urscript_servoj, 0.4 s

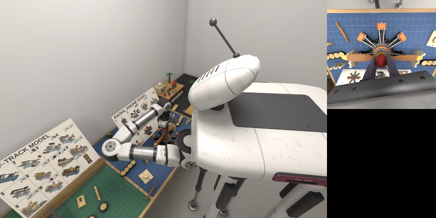R joints -10 92 75 140 77 97 65, 388 -264 158, -2 0 -100, 28 96 -1, 29. Torso joints 622. Base. Camera 283 451 965, 12 -75 -65, -99 -12 -3
servoj([-0.1717, 1.6119, 1.3134, 2.4413, 1.3361, 1.6895, 1.1319])
rq_move(188)
set_torso([0.622])
set_base([0.000, 0.000, 0.0000])

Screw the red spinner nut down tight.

servoj([-0.1712, 1.6079, 1.3108, 2.4439, 1.3429, 1.6947, 2.0267])
rq_move(201)
set_base([0.000, 0.000, -0.0001])
